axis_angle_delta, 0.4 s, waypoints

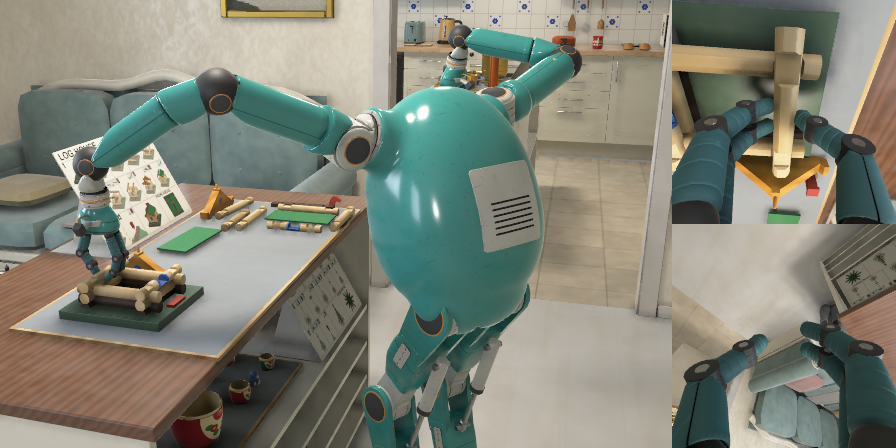R 405 -399 285, 27 -12 -95, 1 99 -12, 32, tips 0 -25 145, 12 24 147, -12 24 147. L 228 751 82, 0 -1 -100, 78 62 -1, 17, tips 0 18 145, 12 -16 146, -12 -16 147. Base. Camera -1310 1227 669, 78 -55 -30, -58 -82 -1

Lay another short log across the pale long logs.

right position: 0.0 0.1 0.0; gripper: 3.2; thumb: 0.0 0.0 0.0; index: 0.0 0.0 0.0; middle: 0.0 0.0 0.0
left position: 0.0 0.0 0.0; gripper: 1.9; thumb: 0.0 0.2 0.0; index: 0.0 -0.2 0.0; middle: 0.0 -0.2 0.0
base: 0.0 0.0 0.0
